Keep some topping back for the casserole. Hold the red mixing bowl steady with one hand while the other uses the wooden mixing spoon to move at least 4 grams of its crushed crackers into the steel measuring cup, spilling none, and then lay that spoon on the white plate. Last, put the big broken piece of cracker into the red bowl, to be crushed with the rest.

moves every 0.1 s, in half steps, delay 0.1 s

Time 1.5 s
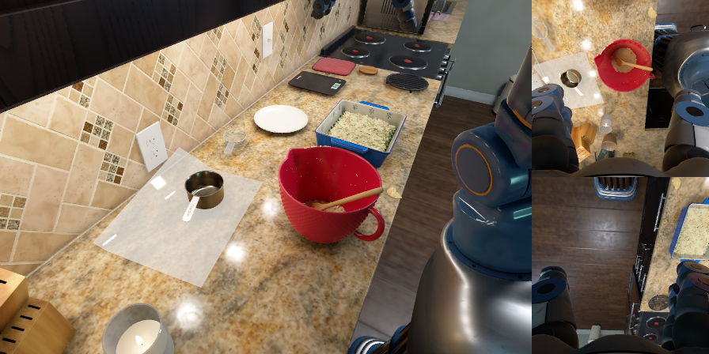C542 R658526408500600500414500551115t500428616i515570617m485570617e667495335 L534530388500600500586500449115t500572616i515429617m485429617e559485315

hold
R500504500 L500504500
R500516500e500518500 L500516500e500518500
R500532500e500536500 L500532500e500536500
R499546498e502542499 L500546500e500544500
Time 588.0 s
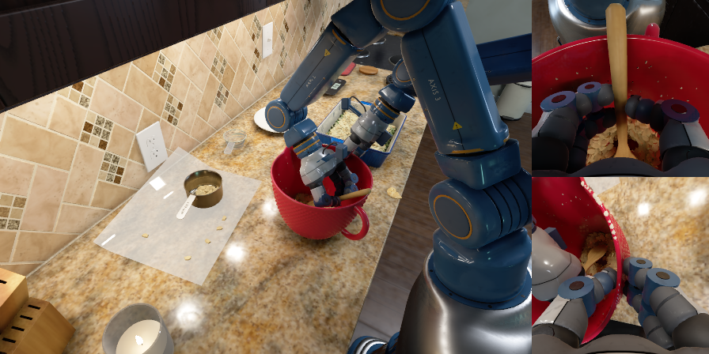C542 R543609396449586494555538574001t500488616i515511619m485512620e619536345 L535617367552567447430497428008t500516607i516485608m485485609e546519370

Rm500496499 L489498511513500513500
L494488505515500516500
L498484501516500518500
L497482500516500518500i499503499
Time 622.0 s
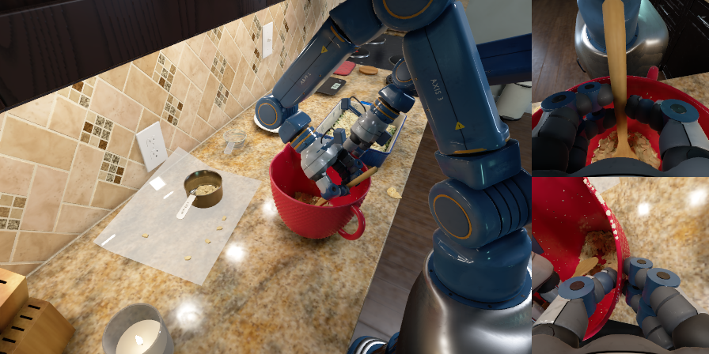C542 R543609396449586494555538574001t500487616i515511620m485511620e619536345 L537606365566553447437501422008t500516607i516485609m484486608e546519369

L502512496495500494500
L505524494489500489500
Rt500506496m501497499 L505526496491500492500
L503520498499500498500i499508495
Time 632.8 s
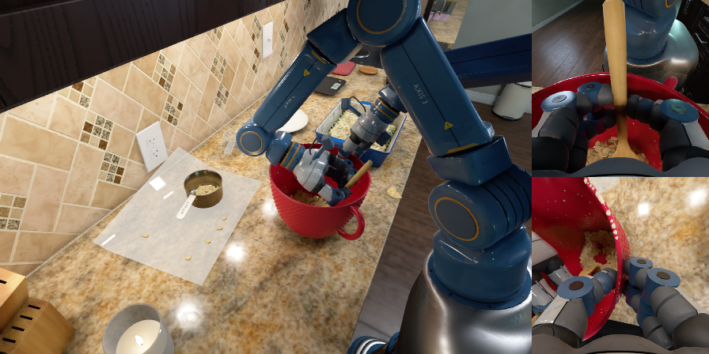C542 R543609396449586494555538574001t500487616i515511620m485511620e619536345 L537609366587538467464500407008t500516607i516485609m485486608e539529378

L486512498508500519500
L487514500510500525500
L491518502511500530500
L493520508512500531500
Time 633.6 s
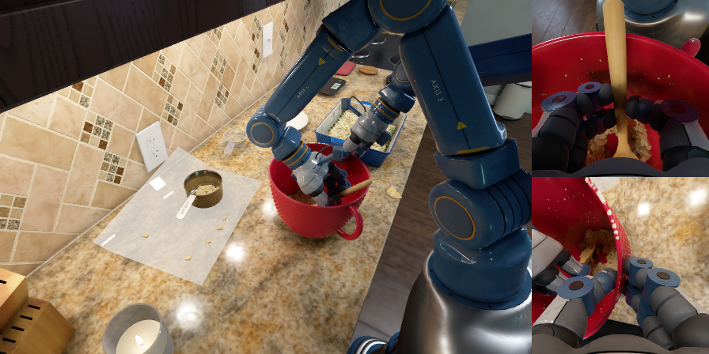C542 R543609396449586494555538574001t500487616i515511620m485511620e619536345 L534617368569568474464501407008t500516607i516485609m485486608e544520369

L488492507508502519500
L493484501507502522500
L498482497506502524500
L499480498506502524500
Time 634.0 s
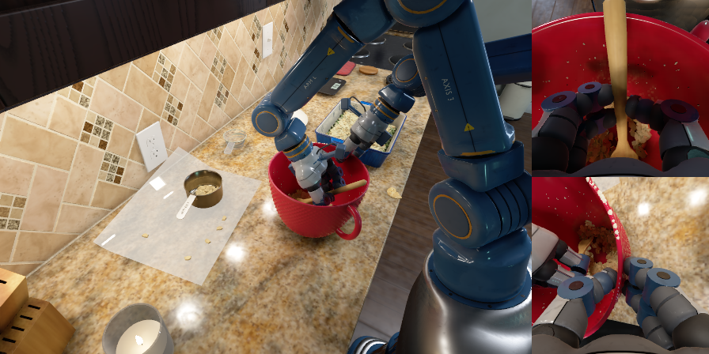C542 R543609396449586494555538574001t500487616i515511620m485511620e619536345 L531616370557579477463500407008t500516607i516486608m485486609e547515362

L499480498506502524500
L499480496506502524500
L502478496506502524500
L503478498508500524500
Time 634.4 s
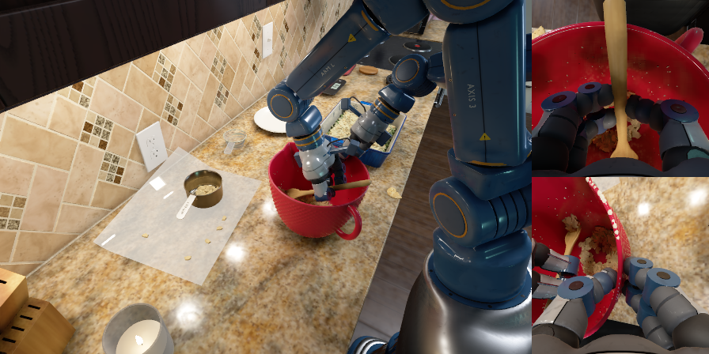C542 R543609396449586494555538574001t500487616i515511620m485511620e619536345 L531612370542589480461497408008t500516607i516486608m485486609e551509346

L505480496510500523500
L516482495508500519500
L528484493505500516500
L528488493505500514500
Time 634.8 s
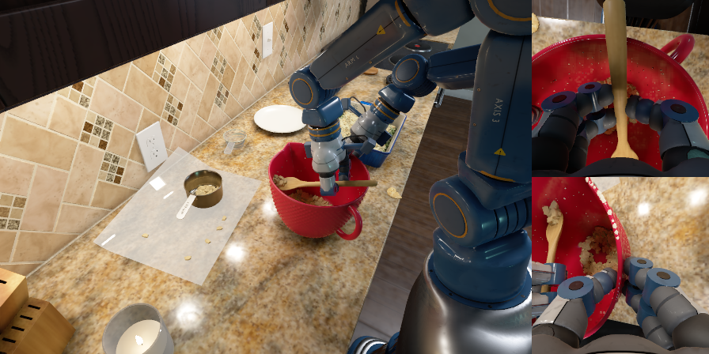C542 R543609396449586494555538574001t500487616i515511620m485511620e619536345 L533607369526595486462497408008t500516607i516486608m485486608e555507329

L519492495505500509500
L510494497
hold
L500500500500500500500i500507496m499507495
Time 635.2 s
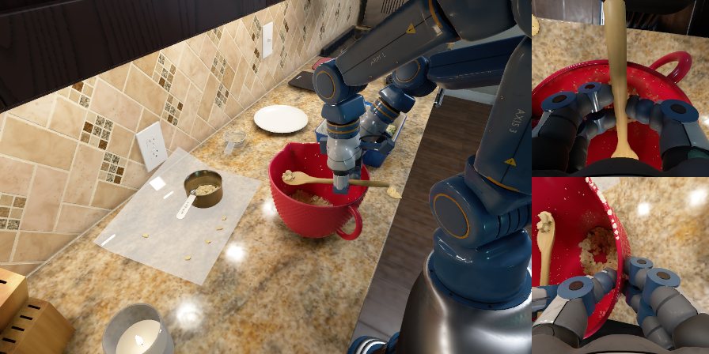C542 R543609396449586494555538574001t500487616i515511620m485511620e619536345 L537605368519597489462497408008t500516607i516486608m485486608e559507321

hold
Rt500505497i500496499m499497499
hold
hold
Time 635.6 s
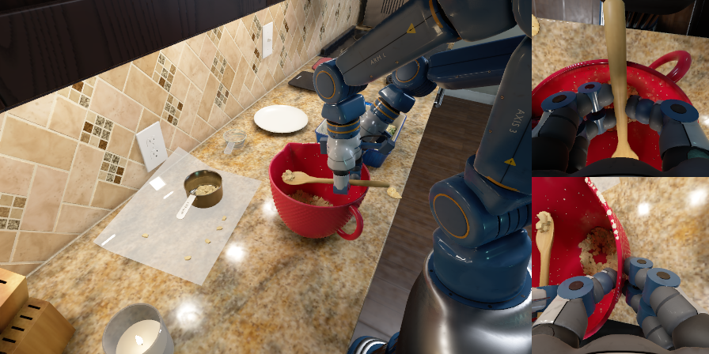C542 R543609396449586494555538574001t500487616i515511620m485511620e619536345 L537605368519598489462497408008t500516607i516486609m484486608e559507321

hold
L502498499501502504500
L503496498503506508500t500493496i500506496
L502494496506508511500t500494496m499506496
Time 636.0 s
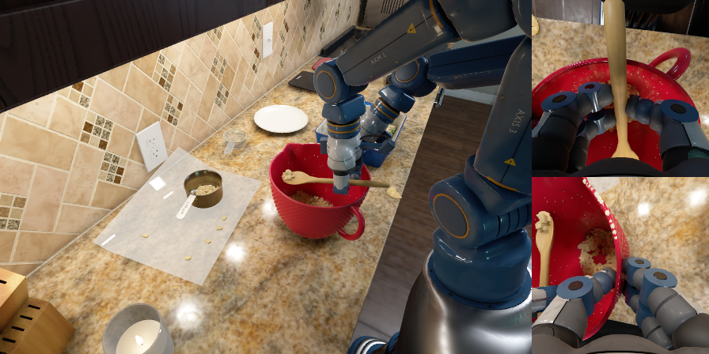C542 R543609396449586494555538574001t500487616i515510620m485511620e619536345 L537605368518598489462496408008t500516607i516486609m484486608e560507320

L502492496508508514500
L504492495508508517500t500495496i500505497
L502492493509510518500m500505497
L502494493509510518500t500495497
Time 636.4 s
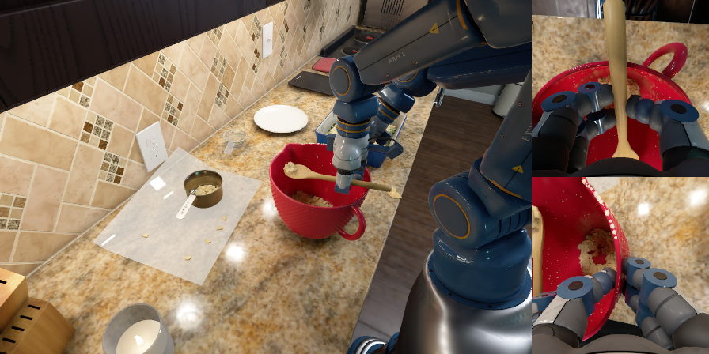C542 R543609396449586494555538574001t500487616i515510620m485511620e619536345 L538604367507599493456497410008t500516607i516486609m484486608e564508313

L502494493508510517500
L502494496506508511500i500504498
L502494499503504508500
L500496500501502504500
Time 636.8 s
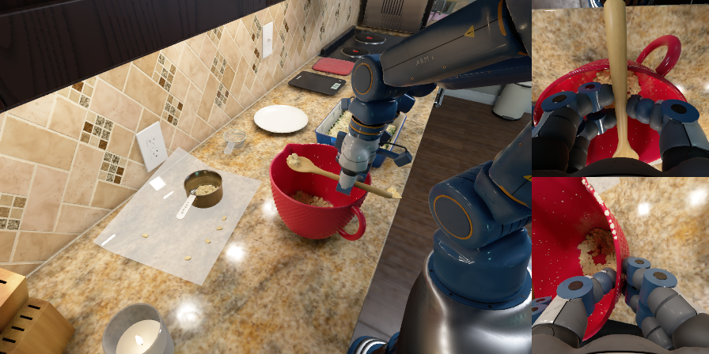C542 R543609396449586494555538574001t500487616i515510620m485511620e619536345 L538603365495600499450497413008t500517608i516486609m484486608e569509306

L498498501501502502500
hold
hold
hold
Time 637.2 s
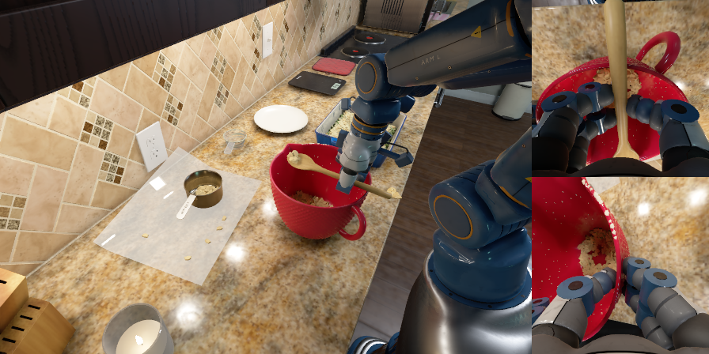C542 R543609396449586494555538574001t500487616i515510620m485511620e619536345 L538602366493600500449497414008t500517608i516486609m484486608e569509305

L487494500498504504500
L470490501498508507500
L463490501498510507500
L457490500498512507500
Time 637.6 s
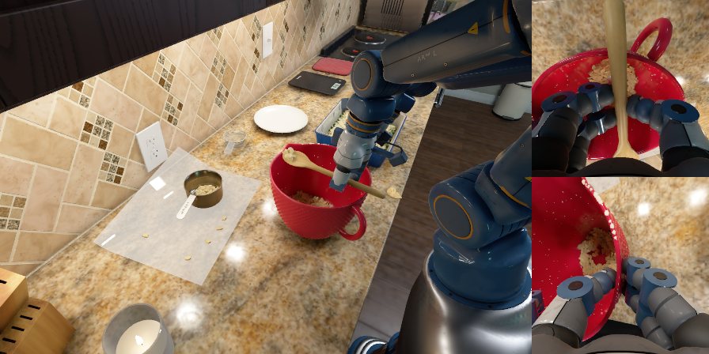C542 R543609396449586494555538574001t500487616i515510620m485511620e619536345 L534601366490600499446494416008t500517608i516486609m484486608e569509305

L450492498496514505500
L442496497497518502500t500494496m499504498
L436496496500518500500
L436496496500518500500
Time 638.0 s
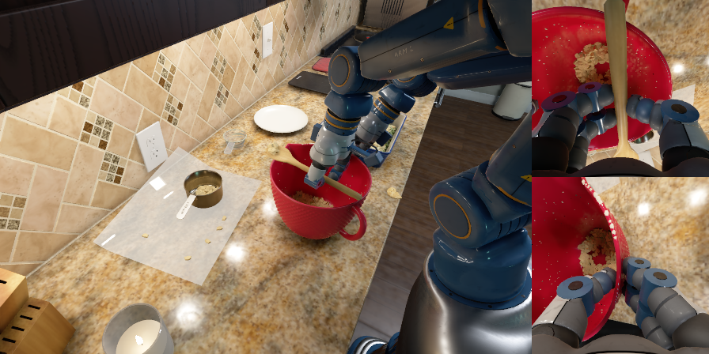C542 R543609396449586494555538574001t500487616i515510620m485511620e619536345 L522600365488599499436491423008t500516608i516486609m484486609e565509308

L436496496500518500500
L435496495500518500500
L435496495498518501500
L436498496498518501500
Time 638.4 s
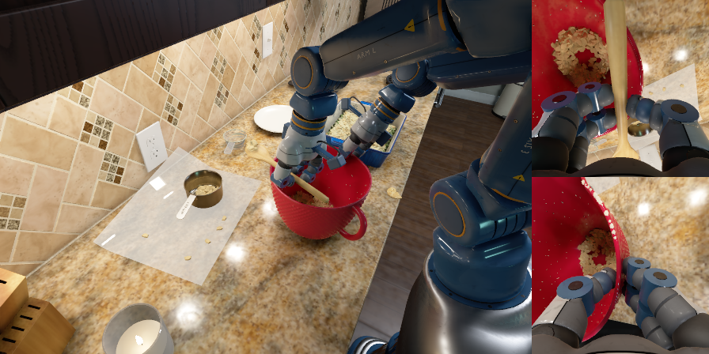C542 R543609396449586494555538574001t500487616i515510620m485511620e619536345 L508599364489599500426492433008t500516608i516486609m484486609e558510310

L438500498500516500500
L437506501500516500500
L438514502498512501500
L441520505497510500500
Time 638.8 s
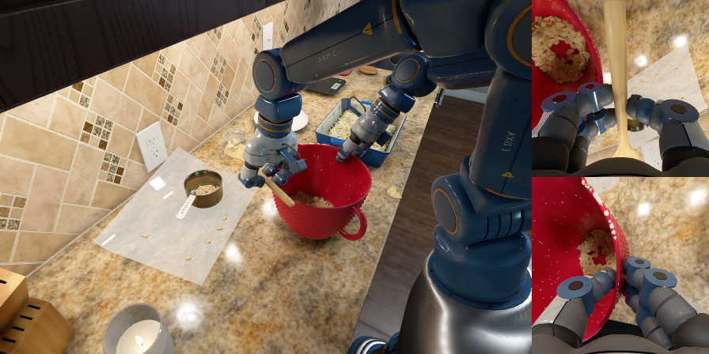C542 R543609396449586494555538574001t500487616i515510620m485511620e619536345 L493600364489599501418492443008t500516608i516486609m484486609e551511315

L442524507497508500500
L443528509498506501500
L452534510497504500500
L462540507494504499500
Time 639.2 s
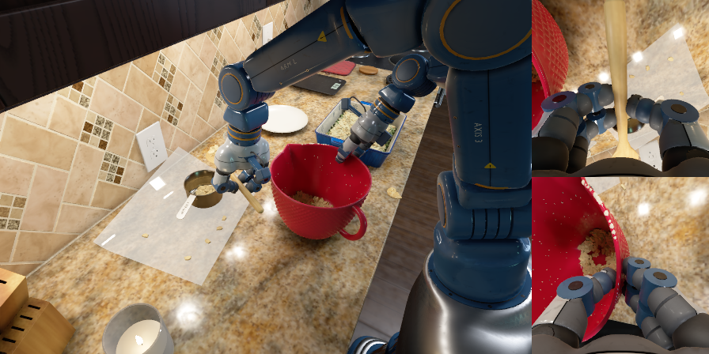C542 R543609396449586494555538574001t500487616i515510620m485511620e619536345 L481606366490599500415491448008t500516608i516486609m484486609e542513325

L472544507493502501500
Ri499498498m500497499 L482544506493500501500
L488544507491500502500
L488540507488500501500
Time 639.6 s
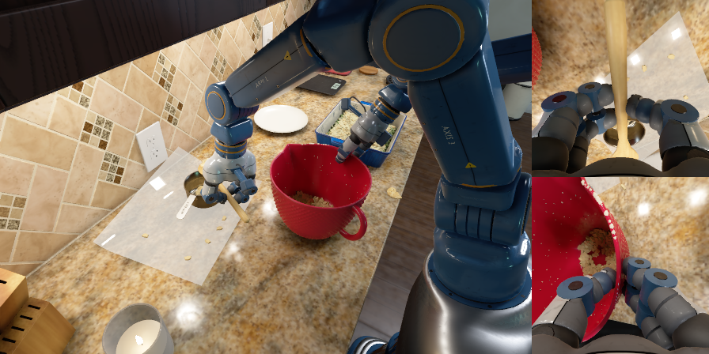C542 R543609396449586494555538574001t500487616i515510620m485511621e619536345 L475616367490599495414489449008t500516608i516486609m484486609e533518331

L491524507484500499500
L492508506479502496500
L494492505474502492500
L495480506470502491500
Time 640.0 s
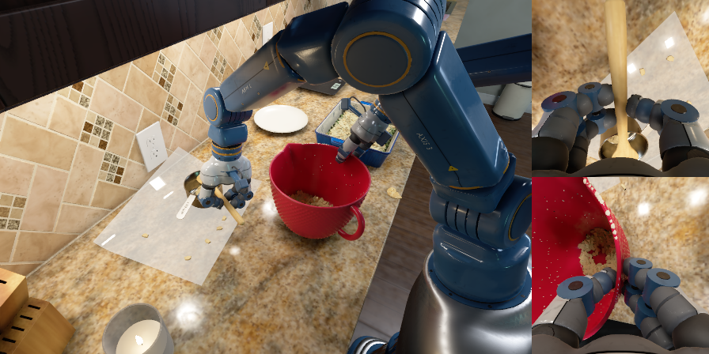C542 R543609396449586494555538574001t500487616i515511619m485511621e619536345 L473620369492598481414484452008t500516608i516486609m484486609e526523335

L496476508465502491500
L496474508464502493500
L493476508466506496500
L492480509467510500500
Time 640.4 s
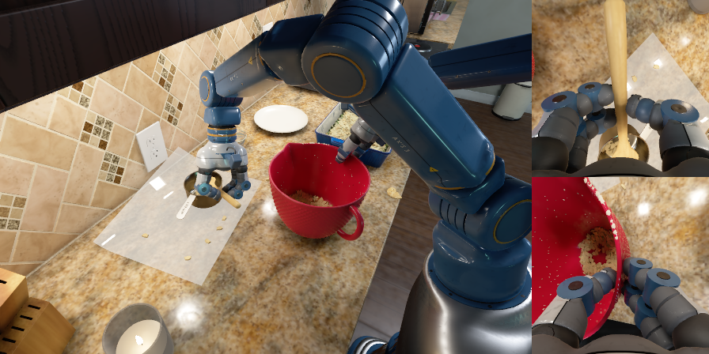C542 R543609396449586494555538574001t500487616i515511619m485511621e619536345 L472615370497590457412478459008t500516608i516486609m484486609e520530342

L493484511466512506500i500503498m500504497
L491486512468516507500
L491486512469516509500
L491486512472516509500
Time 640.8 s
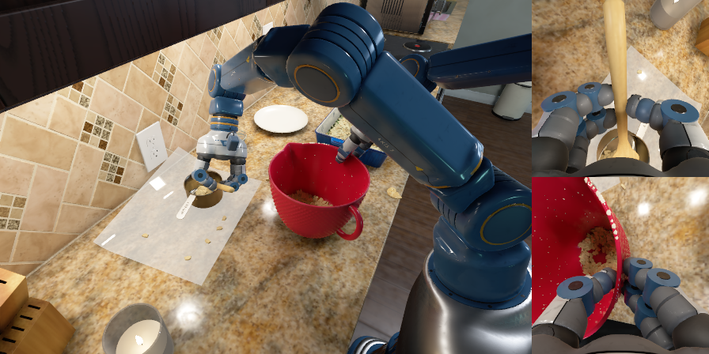C542 R543609396449586494555538574001t500487616i515511619m485511621e619536345 L470611373489577437409466475008t500516608i516485609m484486609e516535349

L492488509473514508500
L493490508478512507500
L495492506482512506500
L496494505484510505500
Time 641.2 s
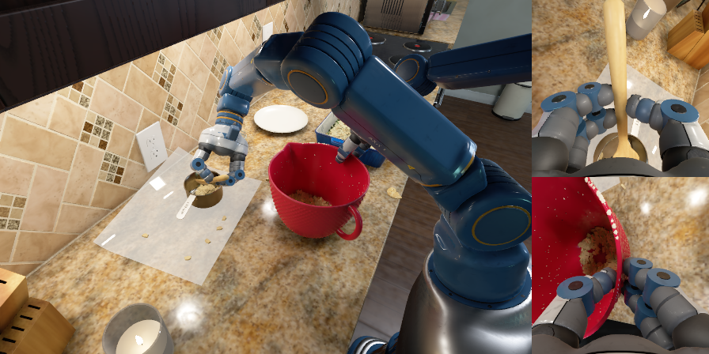C542 R543609396449586494555538574001t500487616i515511619m485511620e619536345 L468609375477563426410457491008t500516608i516485609m484486609e515539355

L498496504487506503500e502506516
L497496502491504502500
hold
hold
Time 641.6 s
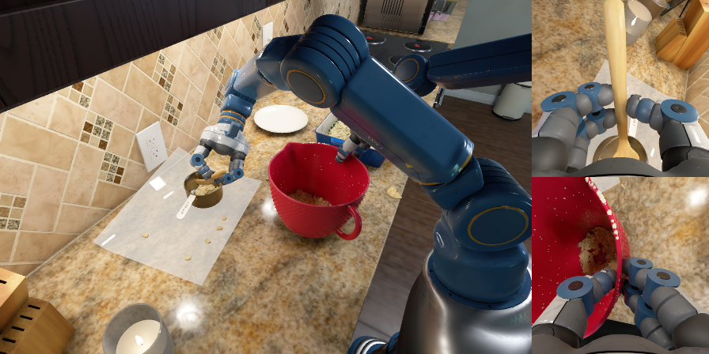C542 R543609396449586494555538574001t500487616i515511619m485511620e619536345 L467608376473556422411455499008t500516608i516485609m484486609e515541359

hold
L505498496507496499500
L507496492516492498500
L509494485525488496500
L512494483531486494500
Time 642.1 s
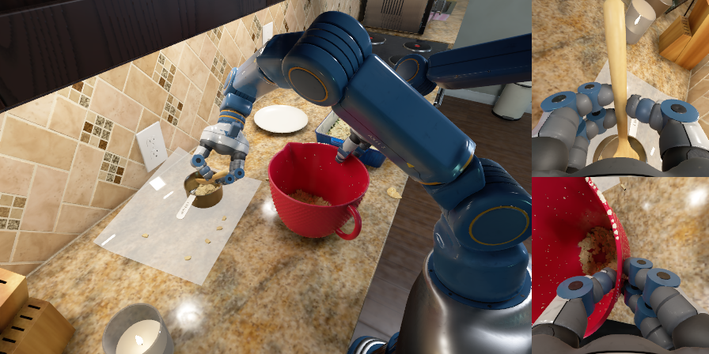C542 R543609396449586494555538574001t500487616i515511619m485511620e619536345 L468608375475560424410456494008t500516608i516485609m484486609e516539357

Ri501497499 L512492483534484494500e513468452
L514492482534484494500e516468449
L515496471534484494500e528458455
L519500460534484494500
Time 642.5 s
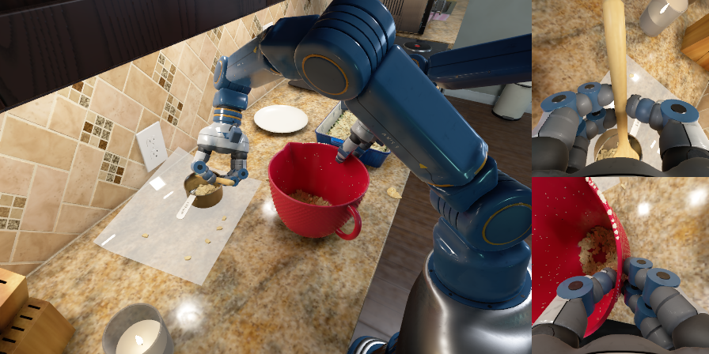C542 R543609396449586494555538574001t500487616i515511620m485511620e619536345 L471607371486578439411463474008t500516608i516485609m484486609e519531347

L526504439534486494500
L533510421535486496500
L533512416535486496500
L533514416532486495500
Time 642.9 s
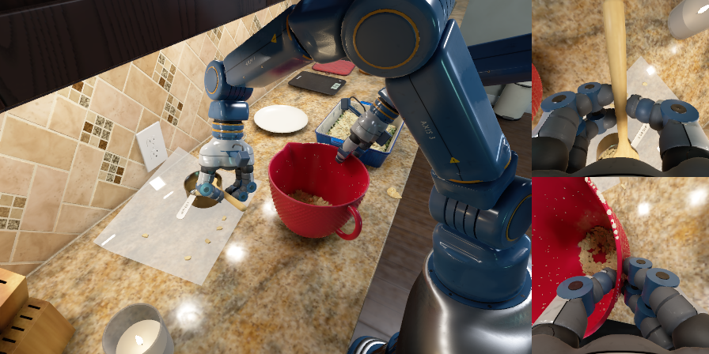C542 R543609396449586494555538574001t500487616i515511620m485511620e619536345 L476608358495591460413476456008t500516608i516485609m484486609e532519339

L536524416529486495500
L543534416526484495500e534482476
L551544422520482497500
L554552433514484499500t500494495i500503499m501503498
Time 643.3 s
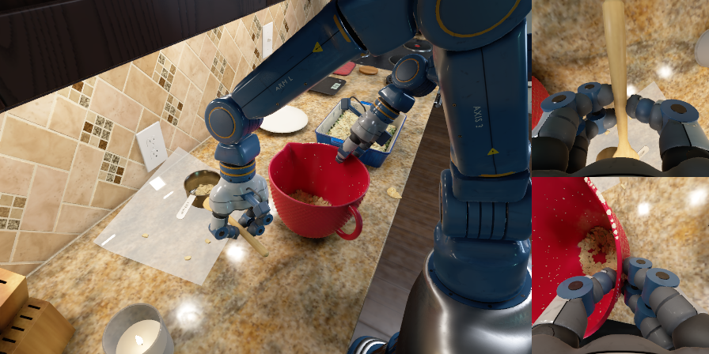C542 R543609396449586494555538574001t500487616i515511620m485511620e619536345 L485613340502598481418491444008t500516608i516485609m484486609e543512335

L556558439513484500500
L557560440510484500500
L551558448509486498500
L542554460507490499500
